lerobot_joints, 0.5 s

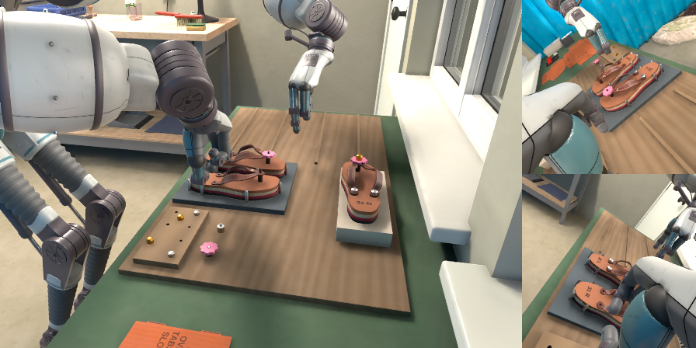R joints 101 67 -85 109 -71 55 126, 622 -252 88, 0 1 -100, 10 100 1, 9, tips 24 36 132, 26 77 134, 8 54 92. L joints 116 38 -102 86 123 -54 -64, 752 67 101, 1 -1 -100, 13 99 -1, 47, tips 21 -12 154, 21 -104 155, 9 -54 93. Torso joints 413. Base. Camera 879 -910 464, -21 86 -47, 97 23 0
{"right_j1.pos": 100.8, "right_j2.pos": 67.0, "right_j3.pos": -85.4, "right_j4.pos": 108.8, "right_j5.pos": -71.2, "right_j6.pos": 54.9, "right_j7.pos": 126.2, "right_grip.pos": 7, "right_thumb_x.pos": 24.2, "right_thumb_y.pos": 36.5, "right_thumb_z.pos": 132.3, "right_index_x.pos": 26.4, "right_index_y.pos": 76.8, "right_index_z.pos": 134.5, "right_middle_x.pos": 8.5, "right_middle_y.pos": 54.5, "right_middle_z.pos": 91.8, "left_j1.pos": 116.5, "left_j2.pos": 38.0, "left_j3.pos": -101.9, "left_j4.pos": 86.1, "left_j5.pos": 122.6, "left_j6.pos": -54.4, "left_j7.pos": -63.7, "left_grip.pos": 40, "left_thumb_x.pos": 21.4, "left_thumb_y.pos": -11.7, "left_thumb_z.pos": 153.7, "left_index_x.pos": 21.2, "left_index_y.pos": -104.0, "left_index_z.pos": 154.6, "left_middle_x.pos": 8.9, "left_middle_y.pos": -54.4, "left_middle_z.pos": 92.8, "t1.pos": 413.0, "forward.pos": 0.0, "left.pos": 0.0, "turn_left.pos": 0.0}

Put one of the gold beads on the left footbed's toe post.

{"right_j1.pos": 97.5, "right_j2.pos": 71.7, "right_j3.pos": -86.3, "right_j4.pos": 106.7, "right_j5.pos": -65.8, "right_j6.pos": 57.6, "right_j7.pos": 111.2, "right_grip.pos": 7, "right_thumb_x.pos": 24.2, "right_thumb_y.pos": 36.9, "right_thumb_z.pos": 133.4, "right_index_x.pos": 26.4, "right_index_y.pos": 78.8, "right_index_z.pos": 135.5, "right_middle_x.pos": 7.7, "right_middle_y.pos": 54.5, "right_middle_z.pos": 92.8, "left_j1.pos": 116.5, "left_j2.pos": 38.0, "left_j3.pos": -101.9, "left_j4.pos": 86.1, "left_j5.pos": 122.6, "left_j6.pos": -54.4, "left_j7.pos": -63.7, "left_grip.pos": 40, "left_thumb_x.pos": 21.4, "left_thumb_y.pos": -11.4, "left_thumb_z.pos": 153.6, "left_index_x.pos": 21.9, "left_index_y.pos": -104.1, "left_index_z.pos": 154.6, "left_middle_x.pos": 8.9, "left_middle_y.pos": -54.4, "left_middle_z.pos": 92.9, "t1.pos": 413.1, "forward.pos": -0.1, "left.pos": 0.0, "turn_left.pos": 0.0}
